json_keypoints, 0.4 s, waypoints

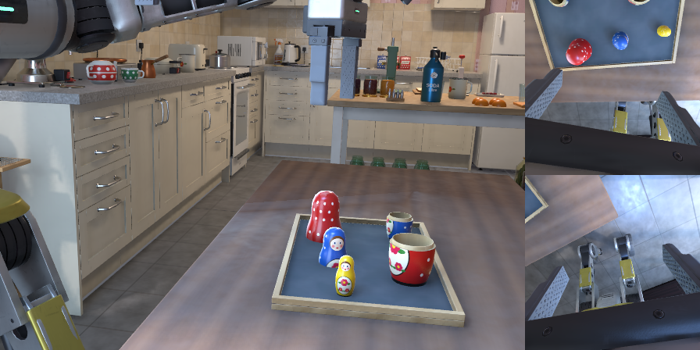R 387 -114 1148, 0 0 -100, 0 -100 0, 110. L 462 255 1045, 0 0 -100, 0 -100 0, 110. Base. Camera 700 -464 1104, -42 88 -23, 90 44 3
{"right": {"points": [387.3, -114.5, 1267.9, 387.2, -49.4, 1148.0, 387.2, -179.4, 1147.8]}, "left": {"points": [461.9, 255.2, 1164.8, 461.9, 190.2, 1044.8, 461.6, 320.2, 1044.7]}, "base": [0.0, 0.0, 0.000]}

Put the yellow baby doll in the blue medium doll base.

{"right": {"points": [386.7, -113.4, 1268.4, 386.7, -48.4, 1148.4, 386.7, -178.4, 1148.4]}, "left": {"points": [461.0, 256.3, 1165.5, 461.2, 191.2, 1045.6, 460.9, 321.2, 1045.5]}, "base": [14.7, -0.6, -0.064]}
